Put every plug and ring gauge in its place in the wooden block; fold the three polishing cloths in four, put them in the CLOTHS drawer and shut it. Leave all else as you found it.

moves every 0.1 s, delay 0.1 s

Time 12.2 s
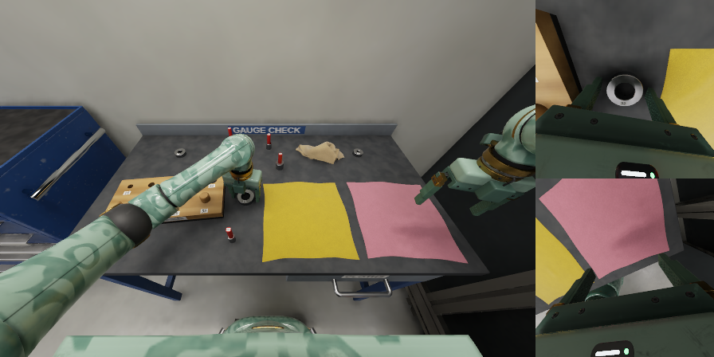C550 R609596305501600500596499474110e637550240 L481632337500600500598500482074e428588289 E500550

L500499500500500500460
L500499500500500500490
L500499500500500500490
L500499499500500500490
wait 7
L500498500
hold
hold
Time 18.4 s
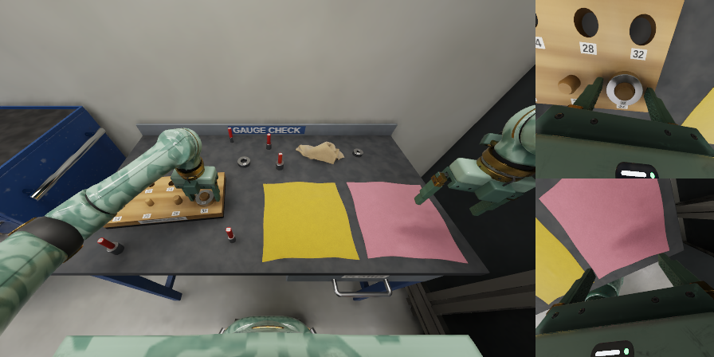C550 R609596305501600500596499474110e637550240 L449623329500600500600500499072e400582280 E500550

L499480500
L500478499
L500481499
L500487500
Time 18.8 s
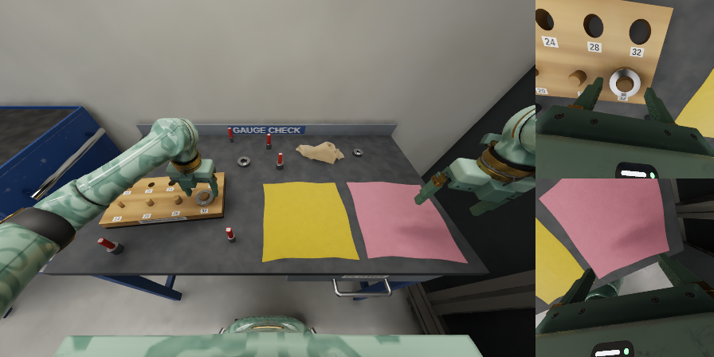C550 R609596305501600500596499474110e637550240 L449615329500600500600500499072e398577282 E500550

L500493500
hold
hold
hold
L507494492500503500496e501500501
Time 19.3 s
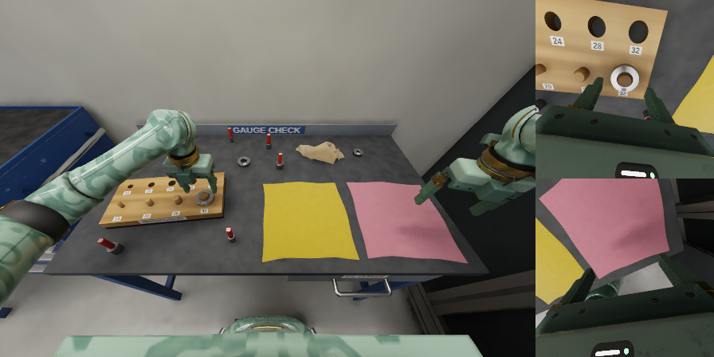C550 R609596305501600500596499474110e637550240 L449612330500600500600500499072e397575283 E500550

L515488484500507500489
L522487476500509500500
L525490471500511500495
L526495468500512500500
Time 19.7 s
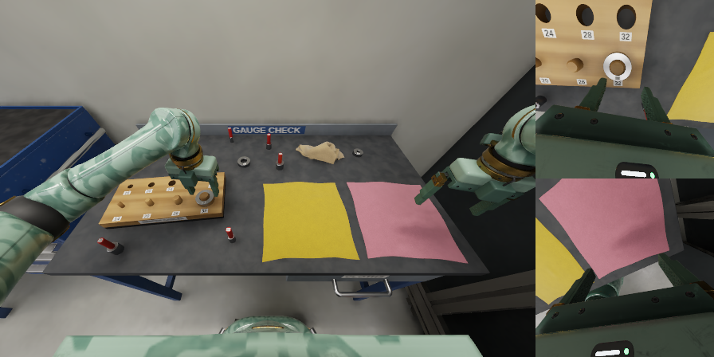C550 R609596305501600500596499474110e637550240 L455608323500600500600500490061e398573285 E500550

L527499466499511500496e510502506
L527502464499510500500e512506505
L525504465499510500500
L519504472500508499500
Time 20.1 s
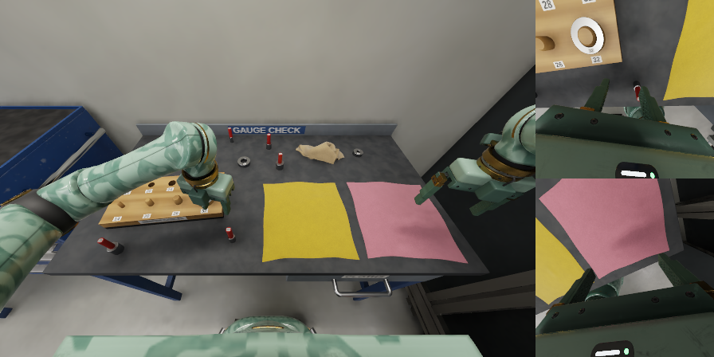C550 R609596305501600500596499474110e637550240 L468608307499600500596501472052e403573288 E500550

L513504480500505499500
L507503489499503500500
L502501496499501500497
hold
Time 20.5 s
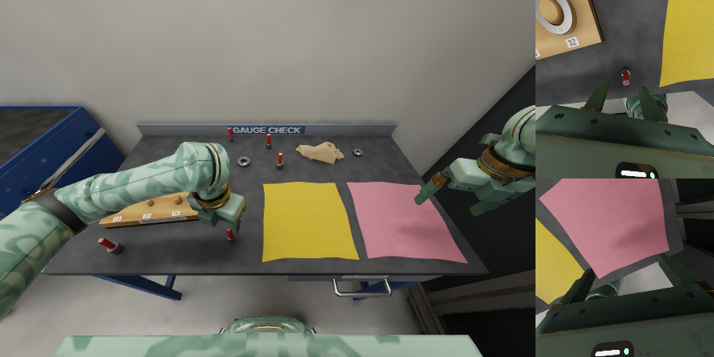C550 R609596305501600500596499474110e637550240 L473609300500600500594500465051e405574289 E500550

hold
hold
hold
L500507500500500500496
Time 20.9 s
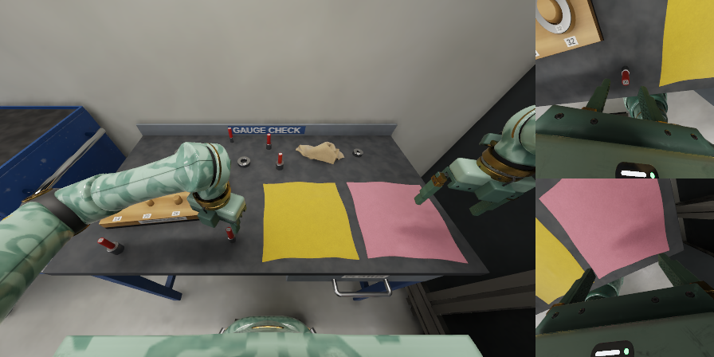C550 R609596305501600500596499474110e637550240 L473609299500600500594500465049e405574289 E500550

L500516500500500500488
L501523500e504524487
L501527500501500500497
L501523500
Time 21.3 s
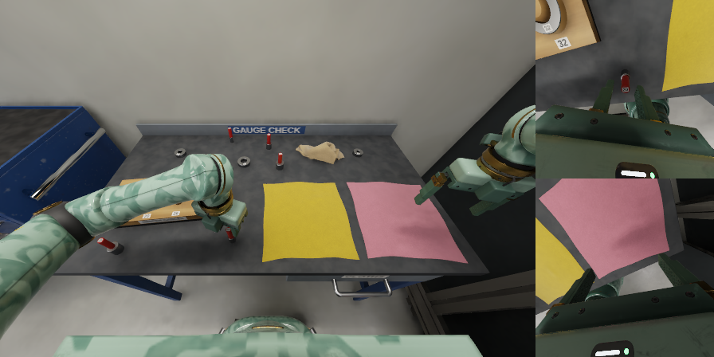C550 R609596305501600500596499474110e637550240 L474617300500600500594500465034e406580286 E500550

L501515500
L500508500500500500500
hold
hold
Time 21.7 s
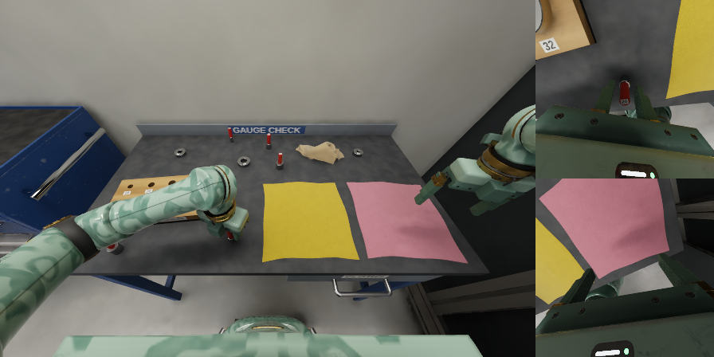C550 R609596305501600500596499474110e637550240 L474623300500600500594500465034e407587281 E500550

L500499499
L500499499500500500466
hold
hold
hold
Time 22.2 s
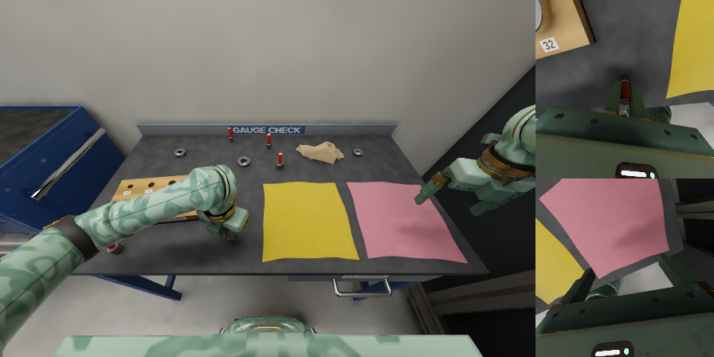C550 R609596305501600500596499474110e637550240 L474623300500600500594500465014e407587281 E500550

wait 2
L499487500
L499475500
L497470502500499500500e496476515
L494469504500498500500e494476512
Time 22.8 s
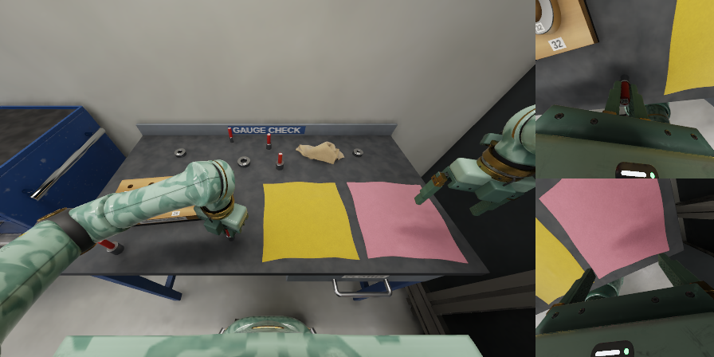C550 R609596305501600500596499474110e637550239 L473616300500600500594500465014e405579286 E500550

L485473509500495500500
L475478515500493500500
L466483521499493500500
L461486525500493500500e475489488
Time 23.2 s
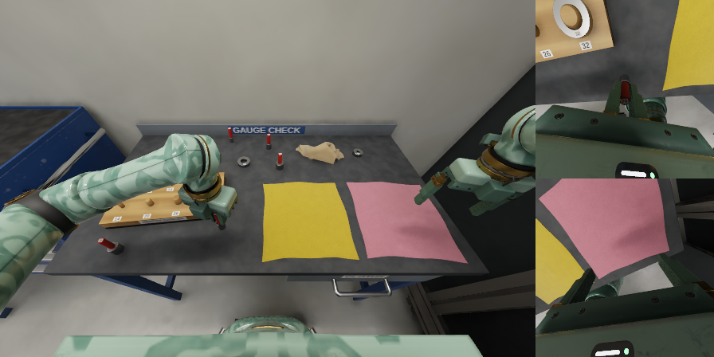C550 R609596305501600500596499474110e637550240 L465605305500600500596500473014e397570286 E500550

L460490526500493500500e478494485
L461494525500494501500e481495486
L463498522500494501500e484497487
L464500521501494501500e487499487
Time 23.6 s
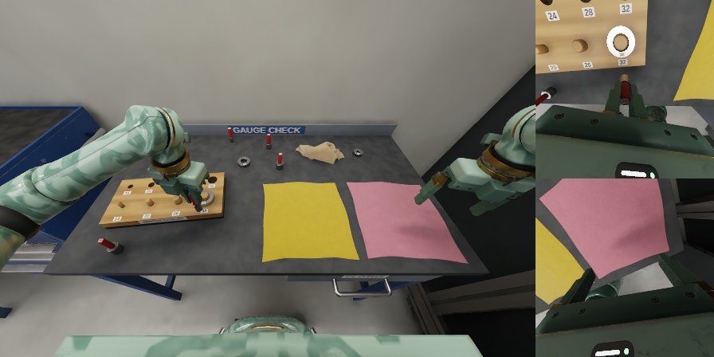C550 R609596305501600500596499474110e638550240 L448602316500600499598500482014e388568280 E500550

L464500522501494500500e489500488
L464500522500494500500e491500490
L463501521500494501500e493500492
L463501522501494501500e495500494
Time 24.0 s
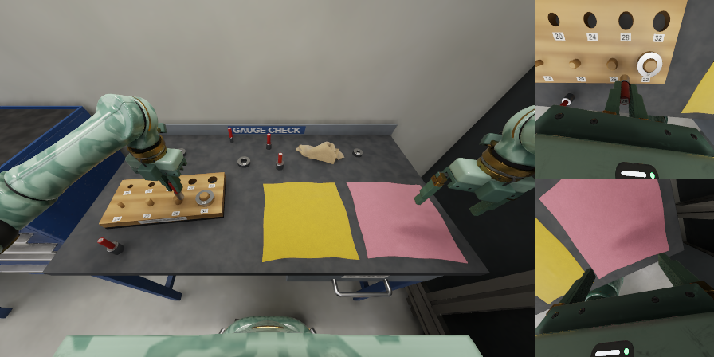C550 R609596305501600500596499474110e638550240 L434602325501600500600499490014e385568276 E500550

L464501521501494500500e497501496
L464502521500494500500e499501498
L464502521500494501500e501501501
L466502520501493501500e503502502
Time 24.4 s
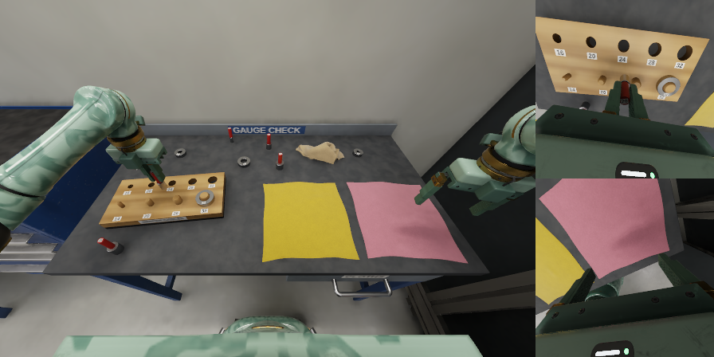C550 R609596305501600500596499474110e638550240 L417603334501600499600499500014e383568274 E500550

L467505520501492501500
L469508518501492501500
L476510514501493501500
L485510509501494501500
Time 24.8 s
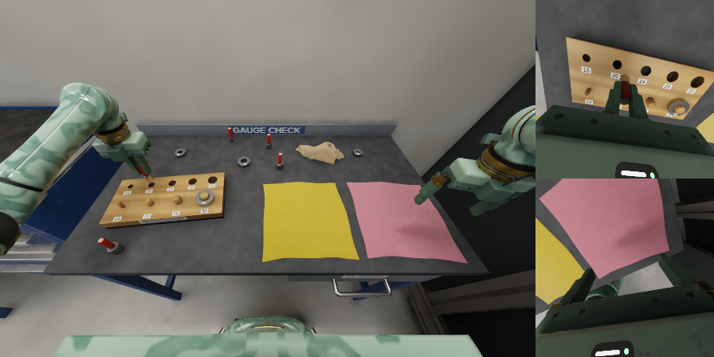C550 R609596305501600500596499474110e638550240 L401606344501600500599499512014e386570276 E500550

L493506505
hold
L501500500500500500500
hold
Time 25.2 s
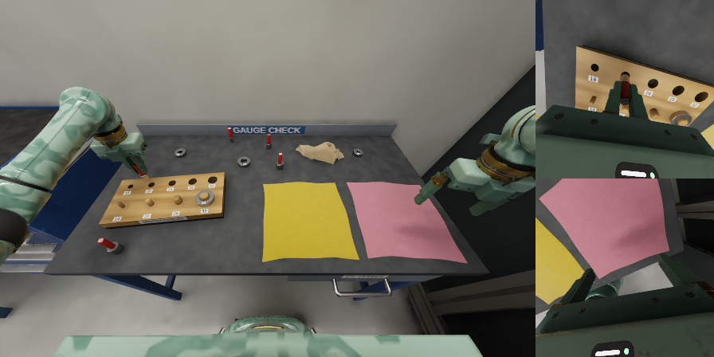C550 R609596305501600500596499474110e637550240 L398608346500600500599500516014e387570276 E500550

hold
L500502499
L501505499
L501508499
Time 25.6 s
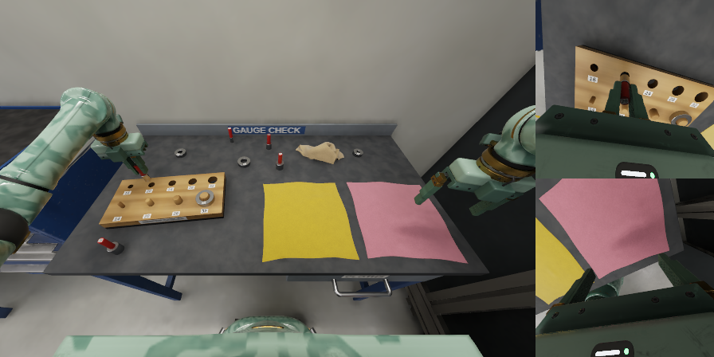C550 R609596305501600500596499474110e637550240 L398609346500600500599500516014e387571276 E500550

L501510498
L501509498
L500505499
L500502500
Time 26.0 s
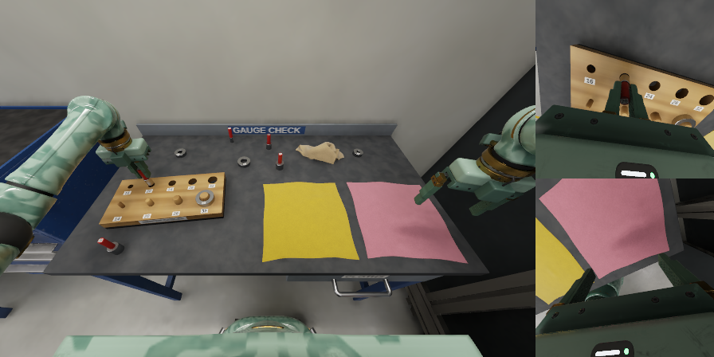C550 R609596305501600500596499474110e637550240 L399613345500600500599500516014e387573275 E500550

hold
hold
hold
L500500499
hold
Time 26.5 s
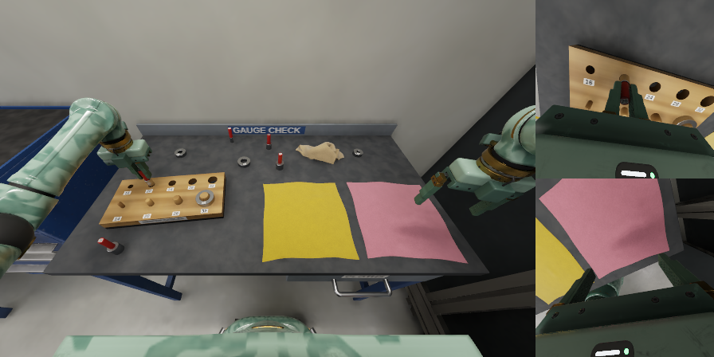C550 R609596305501600500596499474110e637550240 L399614345500600500599500516014e387573275 E500550

L500501499
L500503499
L500503499
L500503500
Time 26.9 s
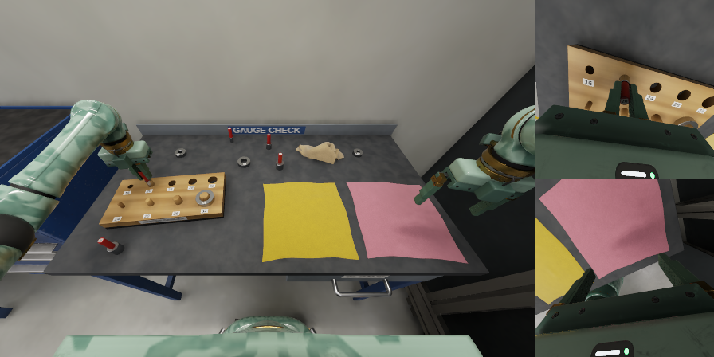C550 R609596305501600500596499474110e637550240 L398615345500600500599500516014e387574275 E500550

L500502500
L500502499
hold
hold
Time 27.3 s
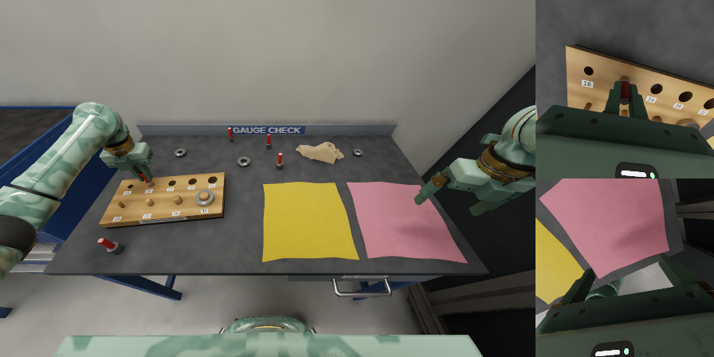C550 R609596305501600500596499474110e637550240 L398616345500600500599500516014e388574275 E500550

hold
L500500500
L500502500
L500504500
L500505499
L500506499
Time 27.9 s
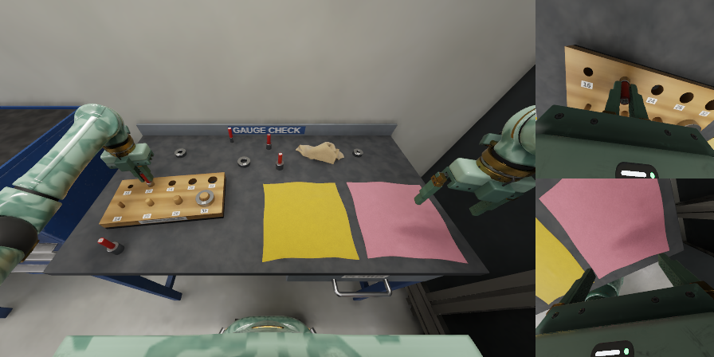C550 R609596305501600500596499474110e637550240 L398618345500600500599500516014e388575275 E500550

L500506499
L500504500e503506500
L500502500
hold
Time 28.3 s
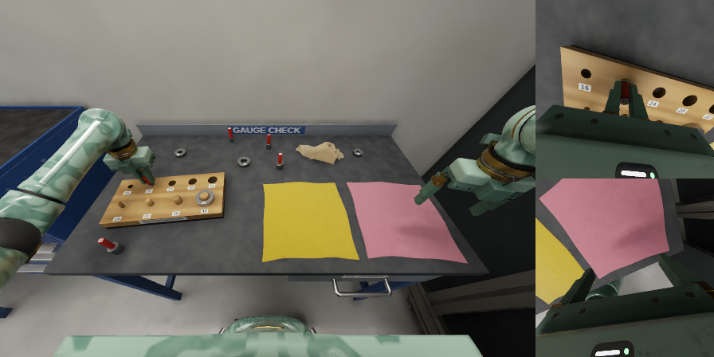C550 R609596305501600500596499474110e638550240 L398620345500600500599500516014e389577275 E500550

hold
L500501500500500500526
L500500500
hold
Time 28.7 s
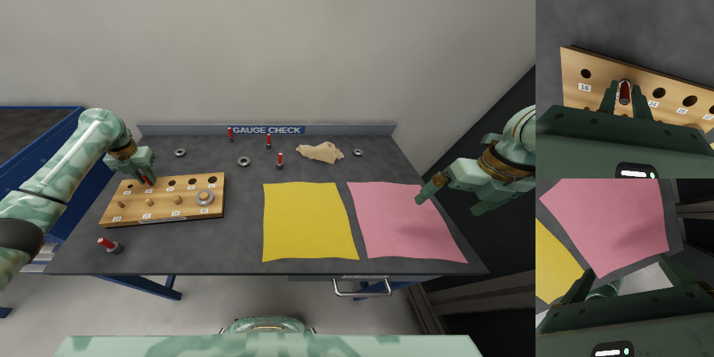C550 R609596305501600500596499474110e638550239 L398620345500600500599500516040e389577274 E500550

hold
hold
L500492499
L500484499
L499477499
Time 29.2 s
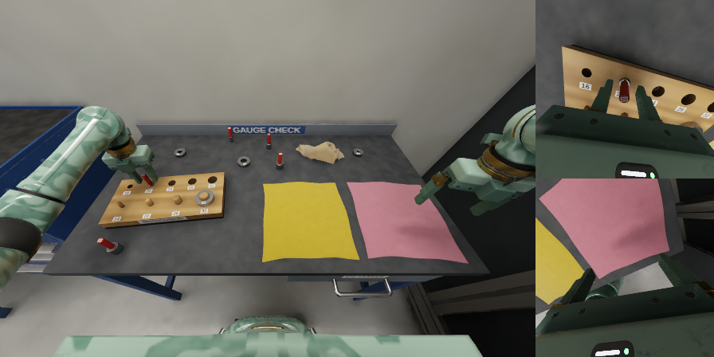C550 R609596305501600500596499474110e638550239 L398616345500600500599500516040e388575275 E500550

L499474499
L499478499
L499485499
L500492500
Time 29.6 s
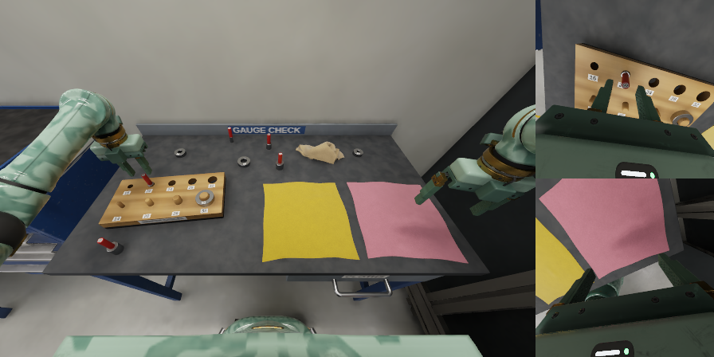C550 R609596305501600500596499474110e637550240 L398608345500600500599500516040e386571275 E500550

L500497500
hold
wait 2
L498498489500498500500
L496497478500496500503
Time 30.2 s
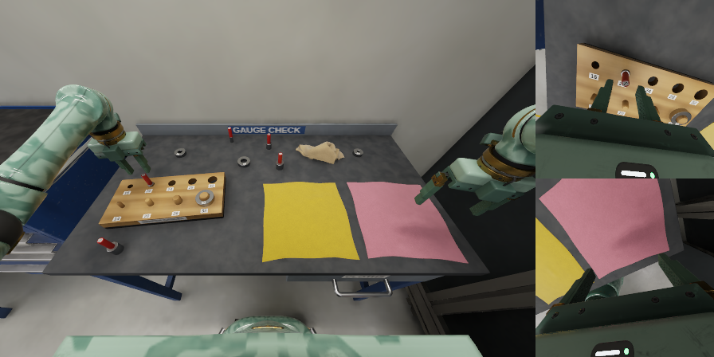C550 R609596305501600500596499474110e637550239 L398607344500600500599500517040e384569274 E500550

L494496468500494500500
L494496462500493500500e476493467
L494497460500492499500e476490464
L495499459499492499503e477487463
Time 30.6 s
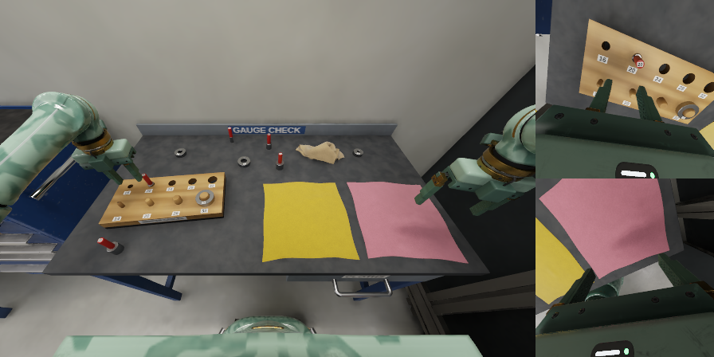C550 R609596305501600500596499474110e638550240 L396605330499600501597500526043e374566260 E500550

L495500459499493499500e479483463
L495500459499494499500e481478462
L496502459499495500500
L496504459499496500503
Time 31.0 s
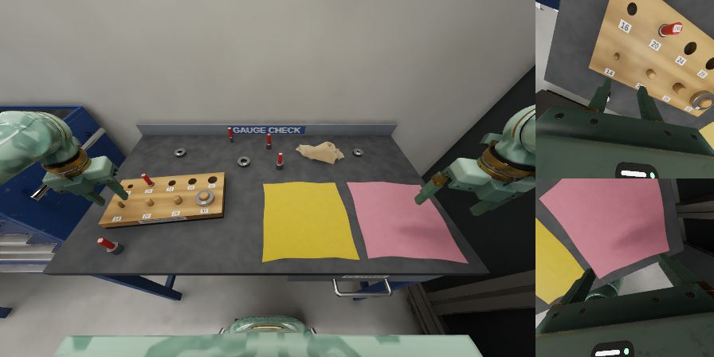C550 R609596305501600500596499474110e638550240 L394606312500600501593500536046e365557244 E500550

L497506459500496499500
L498506460500497499500
L499505469500498500500
L499504479500498500500
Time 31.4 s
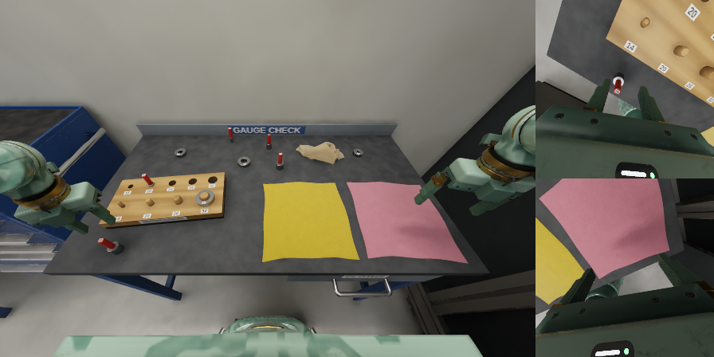C550 R609596305501600500596499474110e638550240 L393608297500600501592500540049e362536234 E500550

L499502489
hold
hold
hold
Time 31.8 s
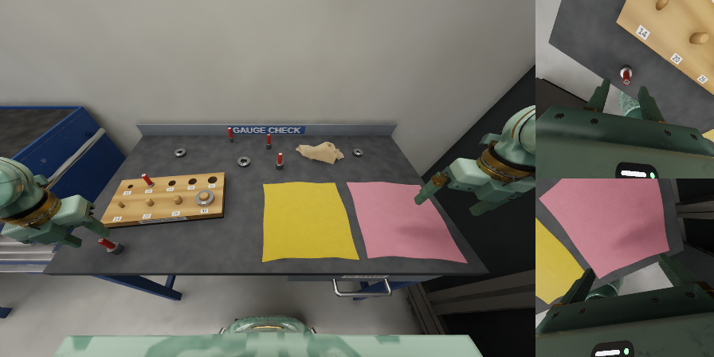C550 R609596305501600500596499474110e638550240 L393609291500600501591500541049e363526232 E500550

hold
hold
L500500500
hold
L500500500
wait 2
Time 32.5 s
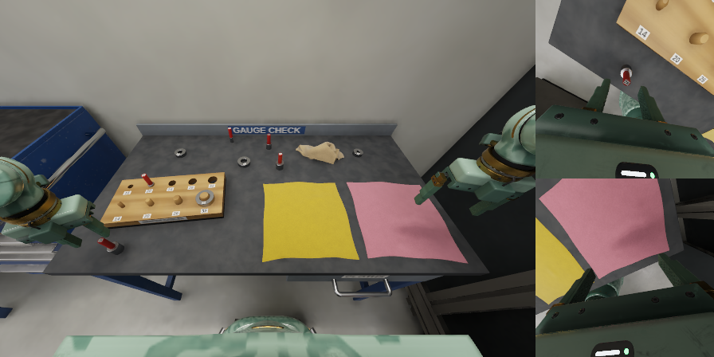C550 R609596305501600500596499474110e638550240 L393610292500600500591500541049e363527232 E500550

L500508500500500500496
L500516501500500500488
L501523502
L501527502500500500497
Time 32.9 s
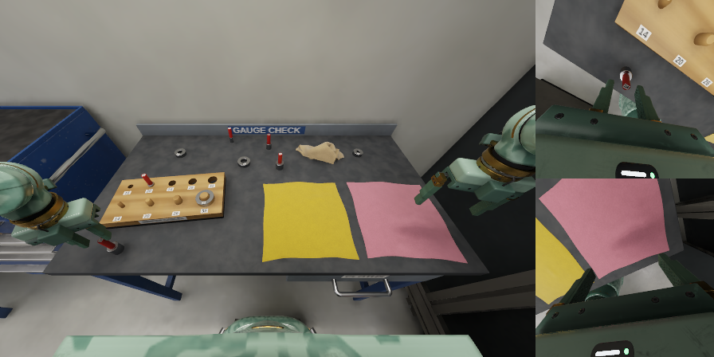C550 R609596305501600500596499474110e638550240 L393616292500600500591500541037e362533233 E500550

L501523501
L500515500
L500507500
hold
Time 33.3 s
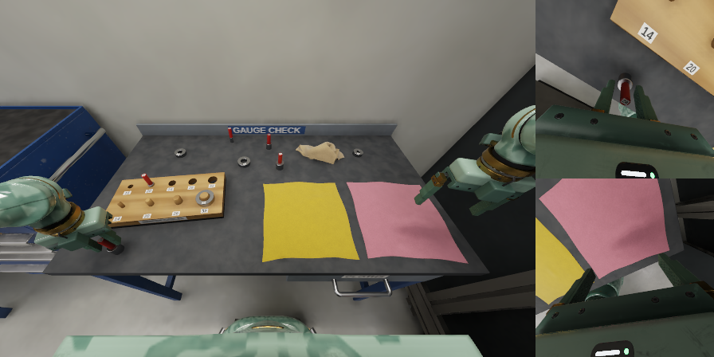C550 R609596305501600500596499474110e638550240 L393623293500600500591500541034e362539234 E500550

hold
L500500500500500500466
hold
hold
hold
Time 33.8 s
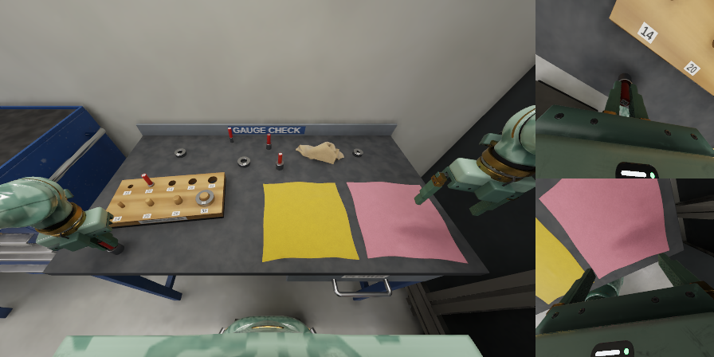C550 R609596305501600500596499474110e637550240 L393624293500600500591500541014e362540234 E500550

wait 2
L500487500
L500474501
L502468503500501500500
L505468505500503500500
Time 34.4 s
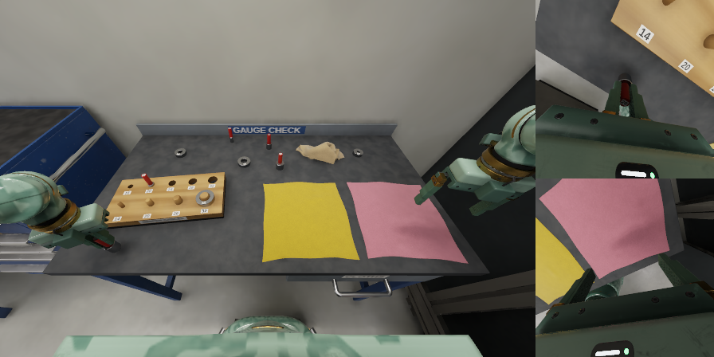C550 R609596305501600500596499474110e638550240 L393618293500600500591500541014e362535234 E500550

L513472514499506500500
L522477523499507500500e502560518
L528484530500507500500e511576532
L532487536500509500500
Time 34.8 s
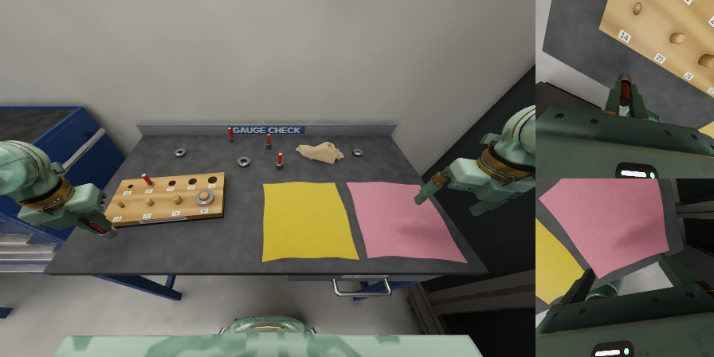C550 R609596305501600500596499474110e638550240 L400605300500600500594500533014e364553241 E500550

L532492537500509500500
L530496536501508500500
L527499535501507500500
L525500536501506500500
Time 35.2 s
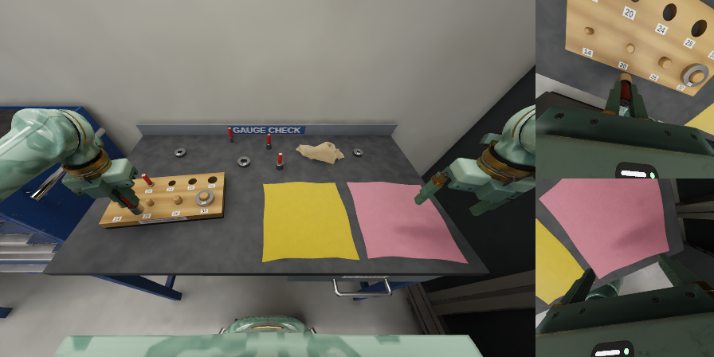C550 R609596305501600500596498474110e637550239 L413602316500600499598500521014e374567261 E500550

L524500538501506500500e529513538
L524501538501506500500e530509536
L524502538501506500500e528502534
L522502536501506500500e529502530
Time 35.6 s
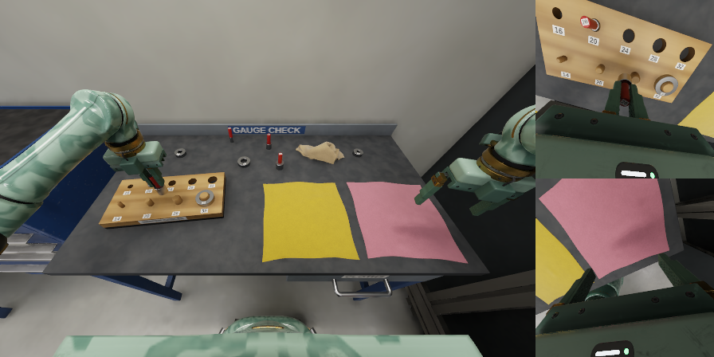C550 R609596305501600500596499474110e637550239 L423602333500600499599500512014e387569277 E500550

L520504533501507500500
L518507530501507500500
L514511522501506500500e521503514
L509514513501504500500
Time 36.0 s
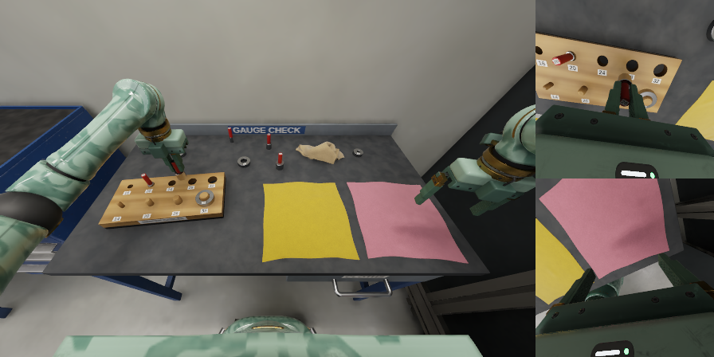C550 R609596305501600500596499474110e637550239 L432605347500600499600500502014e399571287 E500550

L503509506501502500500
hold
hold
L500500499
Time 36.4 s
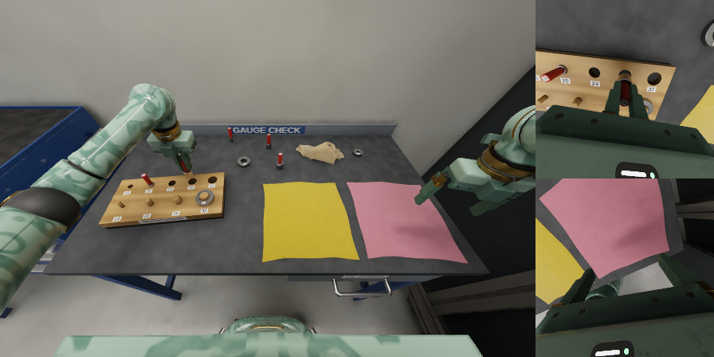C550 R609596305501600500596499474110e637550240 L433608349500600500600500499014e401572288 E500550

hold
L501503499
L501506498
L500509498
L500510498
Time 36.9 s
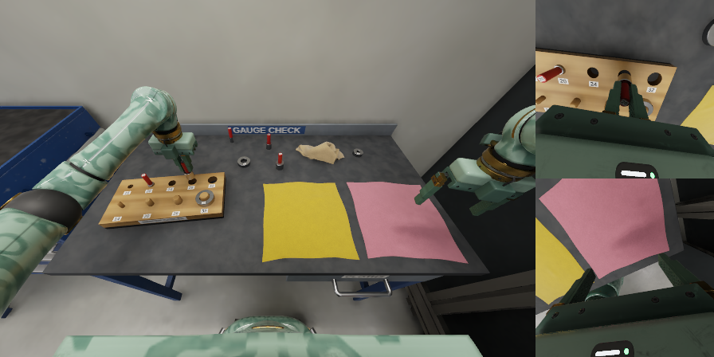C550 R609596305501600500596499474110e637550239 L433610349500600500600500499014e401573287 E500550

L501509498
L500506499
hold
hold
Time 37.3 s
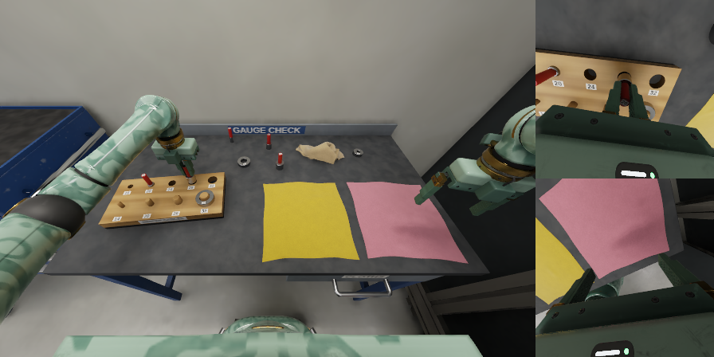C550 R609596305501600500596499474110e637550239 L433614349500600500600500499014e402575286 E500550

hold
L500500499
L500501499
L500502499
L500502500
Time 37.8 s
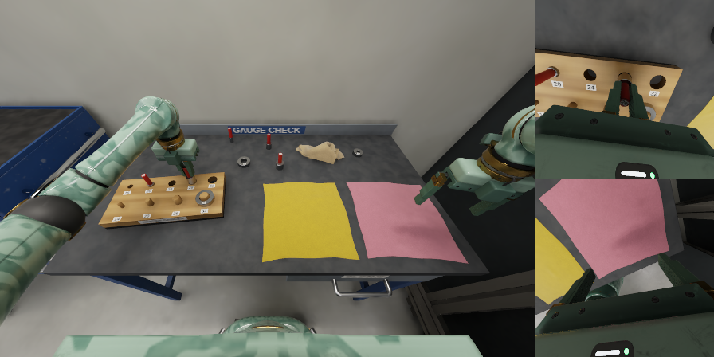C550 R609596305501600500596499474110e637550239 L433615349500600500600500499014e402576286 E500550

L500502500
L500502499
L500502499
L500501500
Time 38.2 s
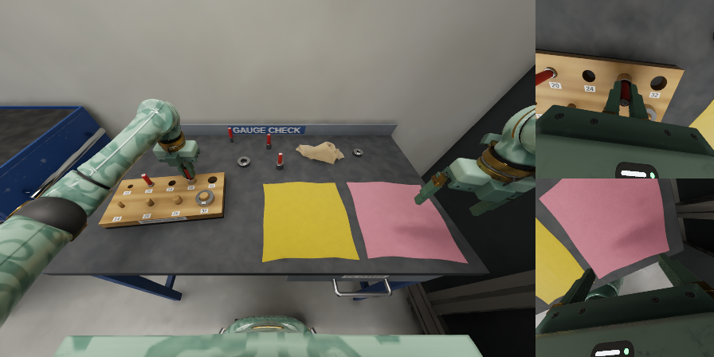C550 R609596305501600500596499474110e637550239 L433616349500600500600500499014e402577286 E500550

L500501500
hold
hold
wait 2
L500501499
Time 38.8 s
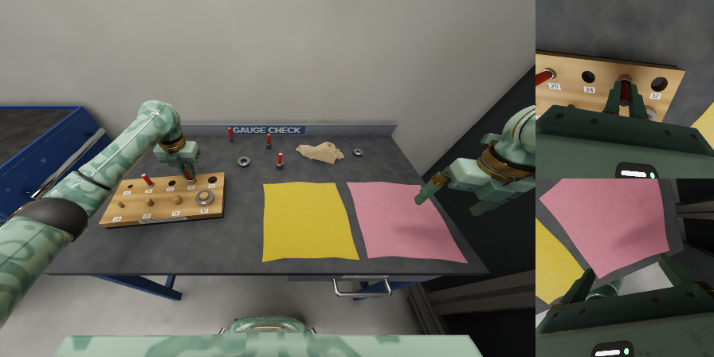C550 R609596305501600500596499474110e637550240 L433617349500600500600500499014e402577285 E500550

L500503499
L500505500
L500506500
L500505499
